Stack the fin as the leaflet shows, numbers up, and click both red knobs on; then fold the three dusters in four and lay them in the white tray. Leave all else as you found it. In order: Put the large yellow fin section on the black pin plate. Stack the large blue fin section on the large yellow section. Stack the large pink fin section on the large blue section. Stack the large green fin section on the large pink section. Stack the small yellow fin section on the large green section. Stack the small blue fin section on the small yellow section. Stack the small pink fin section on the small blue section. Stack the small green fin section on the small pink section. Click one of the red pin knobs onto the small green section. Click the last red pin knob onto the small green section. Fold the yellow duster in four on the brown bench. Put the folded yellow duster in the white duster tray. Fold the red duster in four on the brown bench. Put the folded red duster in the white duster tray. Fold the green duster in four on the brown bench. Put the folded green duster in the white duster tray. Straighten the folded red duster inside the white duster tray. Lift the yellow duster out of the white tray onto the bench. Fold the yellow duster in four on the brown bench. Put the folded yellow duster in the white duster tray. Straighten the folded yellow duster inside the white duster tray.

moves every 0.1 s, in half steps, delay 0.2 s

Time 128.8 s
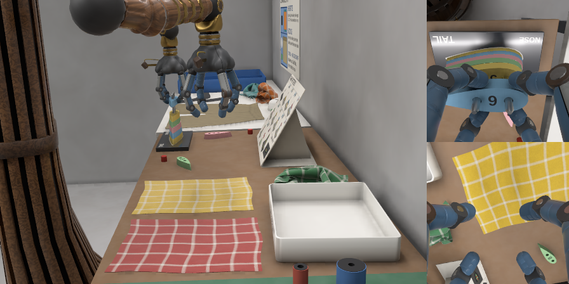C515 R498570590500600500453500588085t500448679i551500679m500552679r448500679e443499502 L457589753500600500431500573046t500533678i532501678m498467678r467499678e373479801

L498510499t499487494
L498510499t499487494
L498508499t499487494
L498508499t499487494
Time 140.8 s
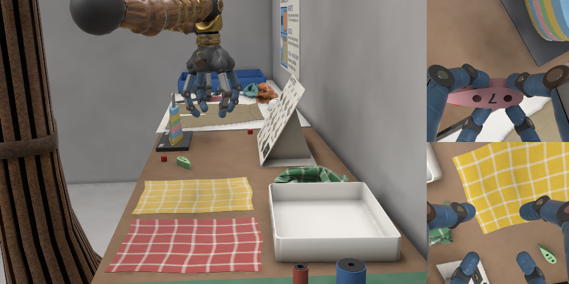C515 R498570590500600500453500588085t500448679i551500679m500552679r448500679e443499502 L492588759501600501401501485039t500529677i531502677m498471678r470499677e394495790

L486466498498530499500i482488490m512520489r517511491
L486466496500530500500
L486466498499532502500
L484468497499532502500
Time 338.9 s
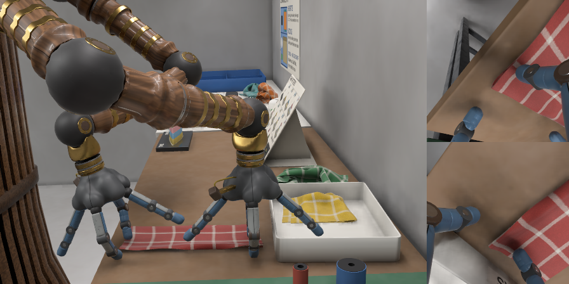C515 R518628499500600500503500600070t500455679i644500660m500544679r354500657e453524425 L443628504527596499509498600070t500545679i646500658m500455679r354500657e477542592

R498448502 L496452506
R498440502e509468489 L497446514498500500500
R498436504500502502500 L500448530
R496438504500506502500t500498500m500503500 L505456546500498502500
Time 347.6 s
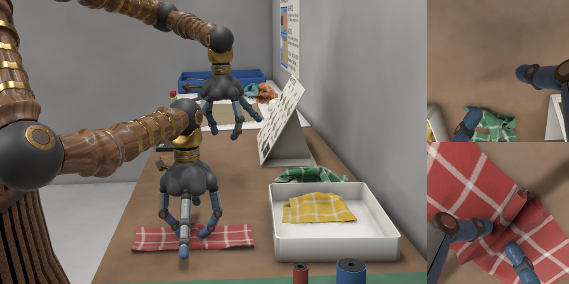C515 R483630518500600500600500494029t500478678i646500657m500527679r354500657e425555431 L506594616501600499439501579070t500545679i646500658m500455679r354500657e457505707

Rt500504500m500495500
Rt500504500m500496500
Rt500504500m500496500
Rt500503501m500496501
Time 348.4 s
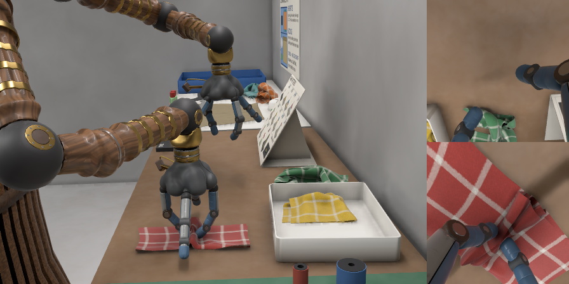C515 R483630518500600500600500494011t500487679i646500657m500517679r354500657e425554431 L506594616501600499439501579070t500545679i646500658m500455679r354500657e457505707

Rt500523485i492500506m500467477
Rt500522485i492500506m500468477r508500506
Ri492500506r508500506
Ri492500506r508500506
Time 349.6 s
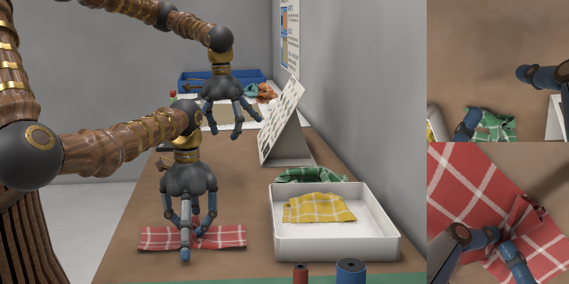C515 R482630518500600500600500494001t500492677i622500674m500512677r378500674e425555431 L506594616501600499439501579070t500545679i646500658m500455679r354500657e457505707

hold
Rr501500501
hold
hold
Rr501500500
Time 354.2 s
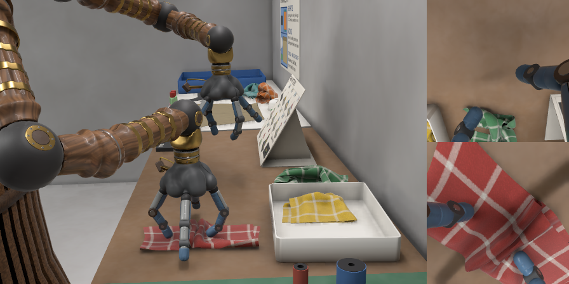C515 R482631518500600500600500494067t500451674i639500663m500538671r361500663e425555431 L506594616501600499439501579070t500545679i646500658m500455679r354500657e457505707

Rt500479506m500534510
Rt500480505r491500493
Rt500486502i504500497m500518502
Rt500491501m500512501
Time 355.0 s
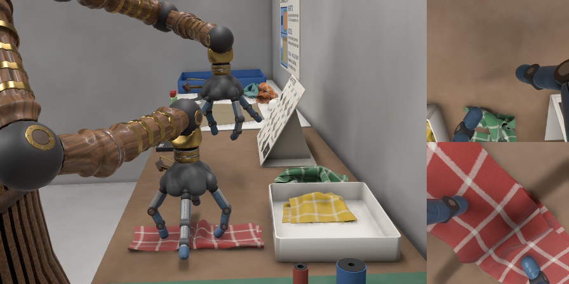C515 R482630518500600500600500494109t500435679i646500657m500563678r354500658e425555431 L506594616501600499439501579070t500545679i646500658m500455679r354500657e457505707

Rt500499500
Rm500503502
Rt500501501
R498506498m500502502
R498508498t500496500m500508501
Rt500489499m500514500
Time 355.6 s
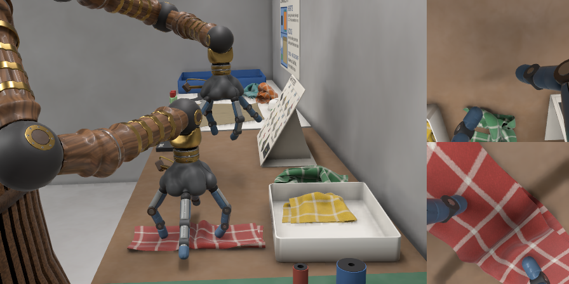C515 R482630518500600500600500494111t500434679i646500657m500565679r354500658e425555431 L506594616501600499439501579070t500545679i646500658m500455679r354500657e457505707

Rt500484499m500520500
Rt500485499m500520499
Rt500489500m500517500
Rm501515500
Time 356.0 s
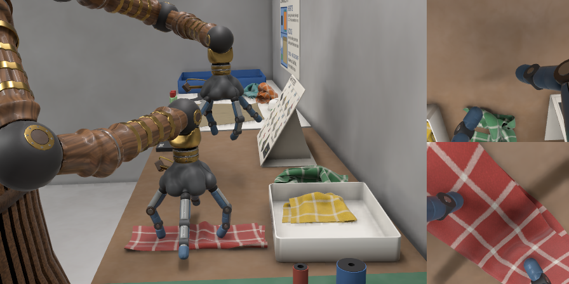C515 R482630518501600500600499494125t500426679i646500657m500571679r354500658e425555431 L506594616501600499439501579070t500545679i646500658m500455679r354500657e457505707

Rt500497500m500506500
Rt500507500i498500501m500493500r501500501
R500506498t500514500i495500504m500483499r504500504
Rt500520499i493500506m500473497r508500507
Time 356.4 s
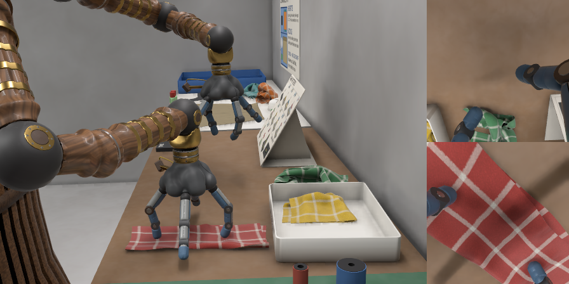C515 R482630518501600500600499494141t500419679i646500657m500579679r354500658e425555431 L506594616501600499439501579070t500545679i646500658m500455679r354500657e457505707

Rt500517499i492500506m500477498r509500507
Rt500513499i492500506r508500506
Rt500510500i492500506m500494500r508500506
Ri492500505m500498501r508500505
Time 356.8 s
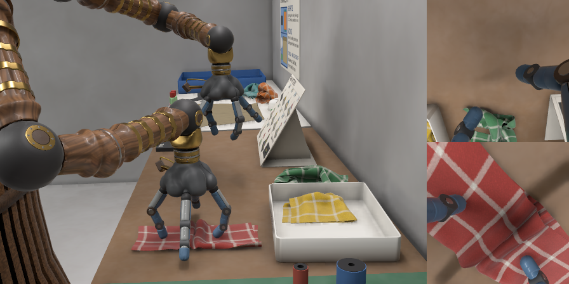C515 R482631518499600500600501494102t500435678i639500663m500557677r361500664e425555431 L506594616501600499439501579070t500545679i646500658m500455679r354500657e457505707

Ri492500505m500500501
Ri493500504m500500501r502500501
Rt500501501i499500501m500501501r501500500
Ri504500497m500502501r497500498
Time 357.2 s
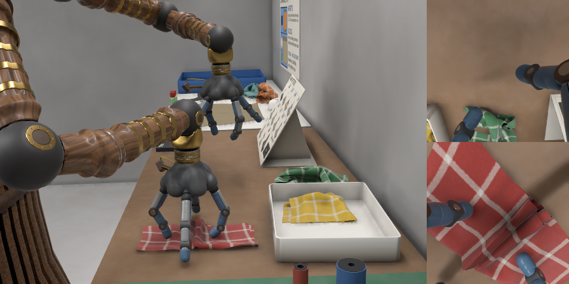C515 R482631518499600500600501494088t500444678i629500670m500552677r372500671e425555431 L506594616501600499439501579070t500545679i646500658m500455679r354500657e457505707

R498502498t500500501i508500495m500502501r494500496
Rt500495501i508500495m500507502r492500495
Rt500481502i510500493m500521503r490500493
Rt500469501i511500491m500533502r489500491
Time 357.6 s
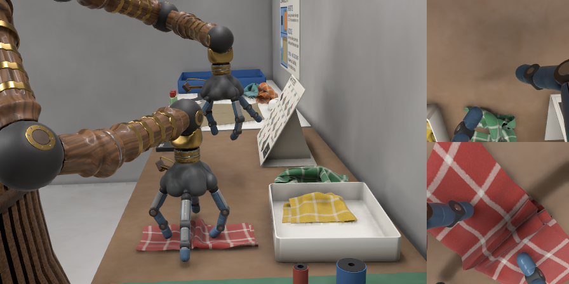C515 R482630518499600500600501494088t500445678i631500669m500553678r369500669e425555431 L506594616501600499439501579070t500545679i646500658m500455679r354500657e457505707

Rt500470500i510500492m500534500r490500492
Rt500477498m500530498
Rt500486498m500522497
Rt500491498m500518497
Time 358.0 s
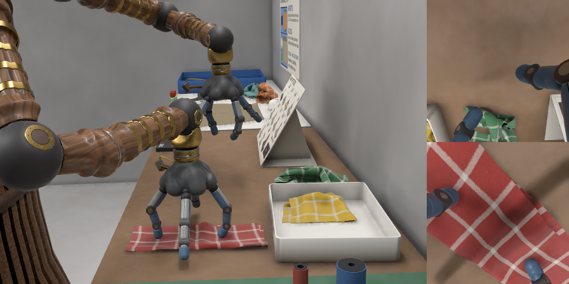C515 R482630518500600500600500494140t500417680i643500660m500577680r357500660e425555431 L506594616501600499439501579070t500545679i646500658m500455679r354500657e457505707

Rm500513497
hold
Rt500500499m501505499
Rt500506501m500497502
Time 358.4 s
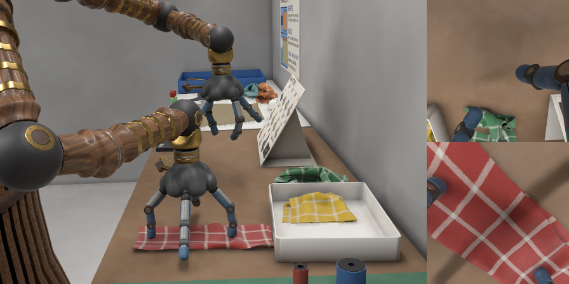C515 R482631518500600500600500494172t500404678i646500657m500596677r354500657e425555431 L506594616501600499439501579070t500545679i646500658m500455679r354500657e457505707

Rt500512502i498500502m500487503r502500502
Rt500518502i495500504m500476503r505500504
Rt500524501i492500507m500464501r508500507
R498504500t500525500i492500506m500462499r508500507
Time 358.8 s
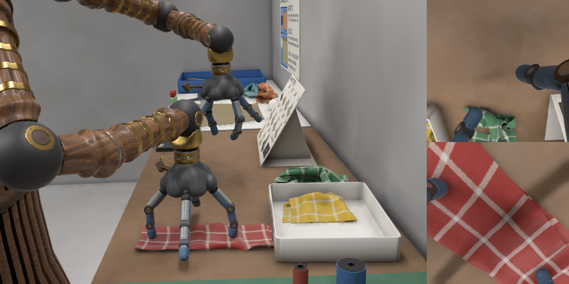C515 R482631518500600500600500494168t500408678i646500658m500596678r354500658e425555431 L506594616501600499439501579070t500545679i646500658m500455679r354500657e457505707

Rt500516499i492500506m500476498r508500506
Rt500511498i492500506m500490498r508500506
Rt500507499i492500505r508500506
Rt500511500i492500505m500497500r508500505
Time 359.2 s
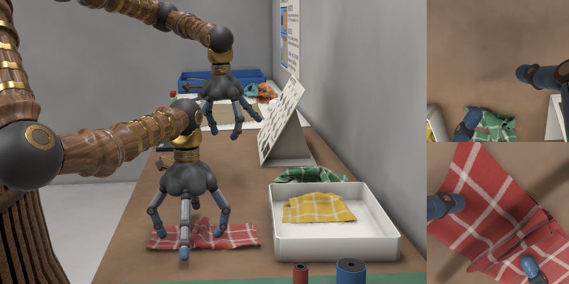C515 R482630518500600500600500494104t500434679i636500666m500558678r363500666e425555431 L506594616501600499439501579070t500545679i646500658m500455679r354500657e457505707

Rt500508500i493500505r504500503
Ri494500503m500499500r500500499
Rt500503500i499500500m500499500
Rt500502501i506500496m500500501r494500495
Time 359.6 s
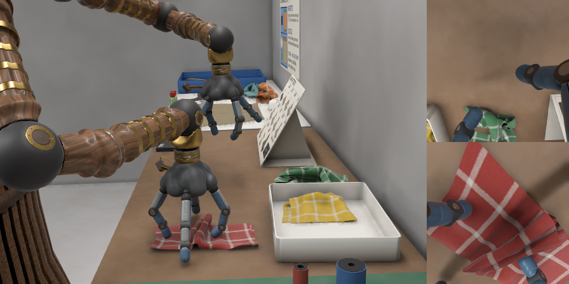C515 R482630518499600500600501494091t500444678i628500672m500555677r372500672e425555431 L506594616501600499439501579070t500545679i646500658m500455679r354500657e457505707

Rt500501501i507500495m500501501r489500492
Ri507500495r487500490
R498502500t500499501i505500496m500502501r487500490
R498496500t500486502i508500494m500515502r491500493
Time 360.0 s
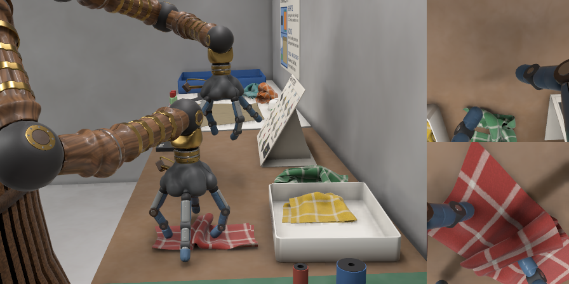C515 R482630518499600500600501494090t500446678i630500670m500555678r372500671e425555431 L506594616501600499439501579070t500545679i646500658m500455679r354500657e457505707

R498488498t500468502i510500492m500531502r494500495
R498480498t500466500i512500491m500536500r488500489
R498472500t500473498r488500490
R498466500t500487498
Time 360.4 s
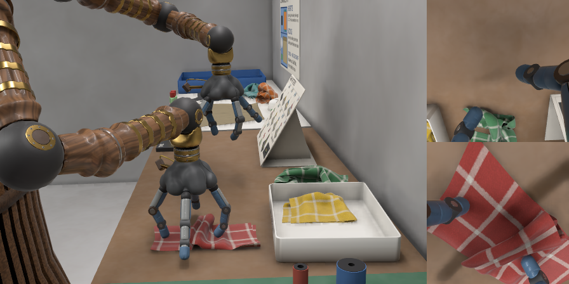C515 R482629518500600500600500494118t500431681i637500664m500569680r365500666e425554431 L506594616501600499439501579070t500545679i646500658m500455679r354500657e457505707

R498466500t500512499m500495499r494500495
R500470500t500522500m500489500
R498478500t500517500m500489500
R496488500t500504500m500488500
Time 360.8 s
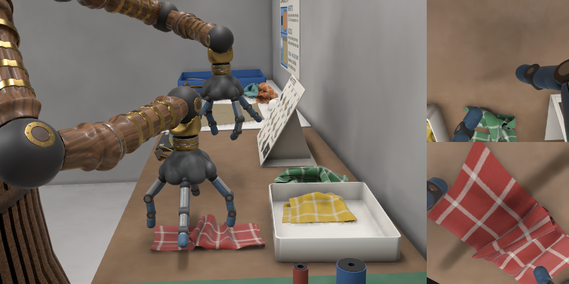C515 R482622518500600500600500494164t500409679i646500657m500592679r354500658e426553430 L506594616501600499439501579070t500545679i646500658m500455679r354500657e457505707

R494496500t500497500m500489500
R492500499t500499500m500488500
R490500501t500504500m500488500
R488498501t500508500m500488500
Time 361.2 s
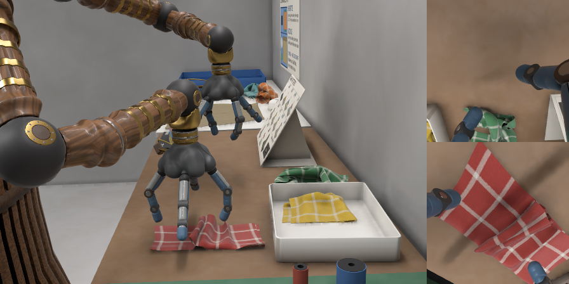C515 R482619518500600500600500494134t500424679i646500657m500577679r354500658e426553430 L506594616501600499439501579070t500545679i646500658m500455679r354500657e457505707

R486498501t500510500m500488500
R484500501t500511500m500488500
R482500501t500512500m500488500
R482500499t500512500m500488500
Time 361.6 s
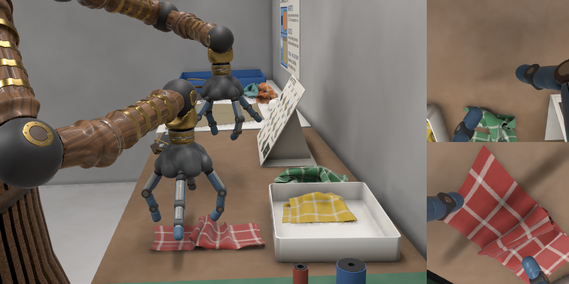C515 R480619518500600500600500494113t500431679i646500657m500563679r354500658e425553430 L506594616501600499439501579070t500545679i646500658m500455679r354500657e457505707

R484498501t500513500m500487500
R484498501t500513500m500487500
R482500501t500513500m500487500
R484500501t500513500m500487500
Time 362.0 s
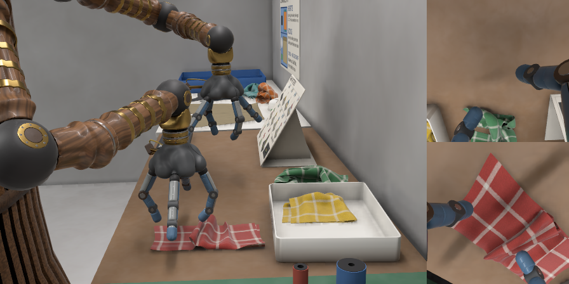C515 R476619519500600500600500494083t500446679i646500657m500548679r354500658e424553429 L506594616501600499439501579070t500545679i646500658m500455679r354500657e457505707

R484500501t500513500m500487500
R484500501t500513500m500487500
R486498501t500513499m500493499
R490498499t500506499m500493499
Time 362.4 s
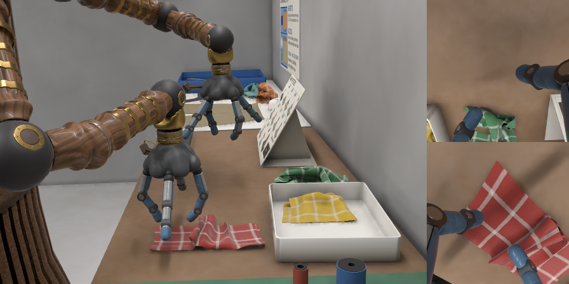C515 R473619519500600500600500494051t500463679i646500657m500533680r354500658e422554428 L506594616501600499439501579070t500545679i646500658m500455679r354500657e457505707

R492500499t500506500
R492500499t500503499i499500501m500494498
Rt500501500i499500500m500499500
R496498500t500501500
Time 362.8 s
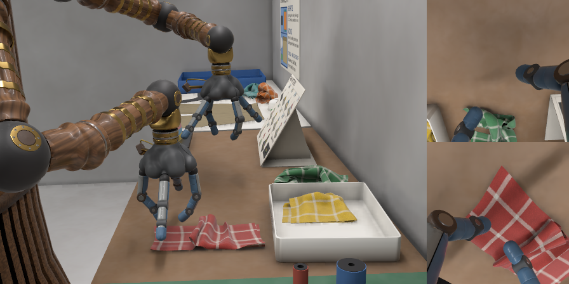C515 R471619519500600500600500494030t500474679i646500657m500524679r354500658e421554428 L506594616501600499439501579070t500545679i646500658m500455679r354500657e457505707

Ri501500499
hold
hold
R498502500
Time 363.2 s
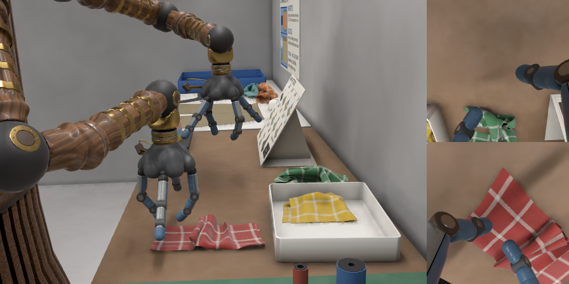C515 R470619519500600500600500494026t500477679i647500657m500522679r354500658e421554428 L506594616501600499439501579070t500545679i646500658m500455679r354500657e457505707

R498504500
R500506500
R500510498
R500516498
R500518498
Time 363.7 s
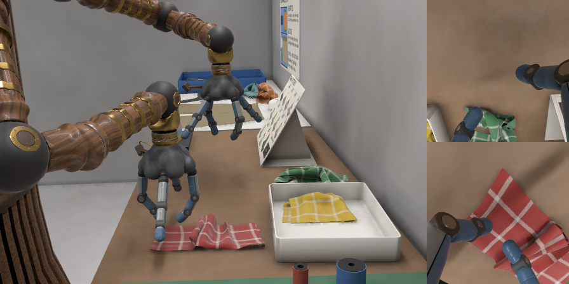C515 R471620519500600500600500494026t500477679i646500657m500522679r354500658e421554428 L506594616501600499439501579070t500545679i646500658m500455679r354500657e457505707

R502520500
R502524500
R500524498
R500520498e504498500
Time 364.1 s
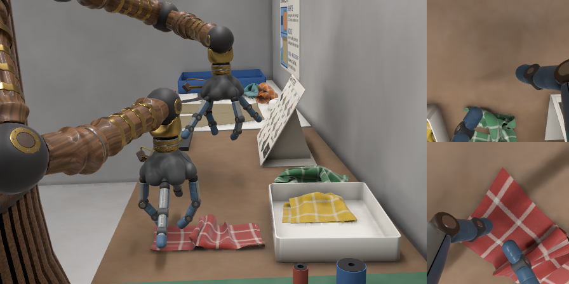C515 R471625519500600500600500494026t500477679i646500657m500522679r354500658e420555429 L506594616501600499439501579070t500545679i646500658m500455679r354500657e457505707

R500514500
R500510500
R498508500
hold
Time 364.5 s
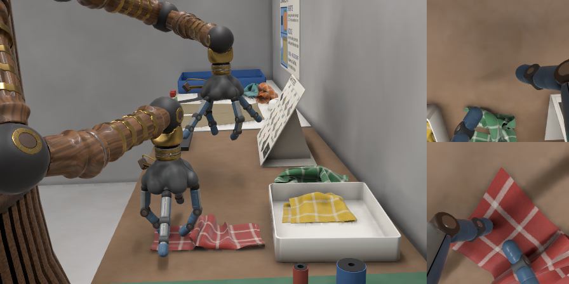C515 R472629519500600500600500494026t500477679i646500657m500522679r354500658e420555429 L506594616501600499439501579070t500545679i646500658m500455679r354500657e457505707

hold
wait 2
R496502500
R492502499
R488502499t500499501
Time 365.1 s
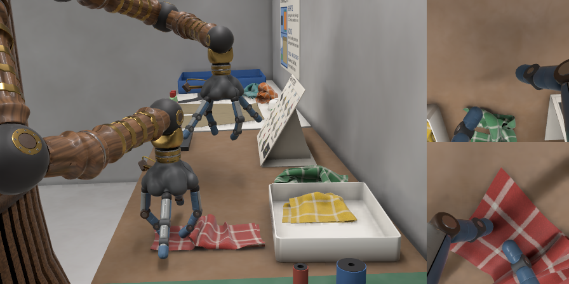C515 R472630519500600500600500494025t500477678i646500657m500522679r354500658e420555429 L506594616501600499439501579070t500545679i646500658m500455679r354500657e457505707

R482502499
R478502499m500501501
R476502500
R472502500t500497502
